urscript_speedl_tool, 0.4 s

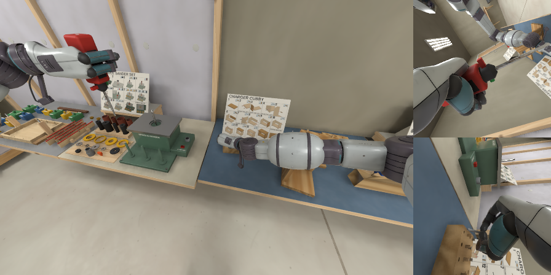R 126 576 643, 20 60 78, -91 -17 37, 0, tips 25 46 133, 28 66 135, 8 56 79. L -260 91 456, 56 2 83, -82 11 56, 0, tips 13 -57 141, 27 -38 131, 8 -44 97. Base. Head -11 41. Camera 1443, 0 65 76, 100 0 0

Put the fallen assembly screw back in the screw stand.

speedl(in_tool([-0.004, -0.004, 0.010, 0.00, -0.27, -0.07]), a=5) # right
rq_move(255) # right
set_thumb([0.000, 0.000, 0.000]) # right
set_index([0.000, 0.000, 0.000]) # right
set_middle([0.000, 0.000, 0.000]) # right
speedl(in_tool([0.000, 0.000, 0.000, 0.00, 0.00, 0.00]), a=5) # left
rq_move(255) # left
set_thumb([0.000, 0.000, 0.000]) # left
set_index([0.000, 0.000, 0.000]) # left
set_middle([0.000, 0.000, 0.000]) # left
set_base([0.000, 0.000, 0.000])
set_head([0.00, 0.00])
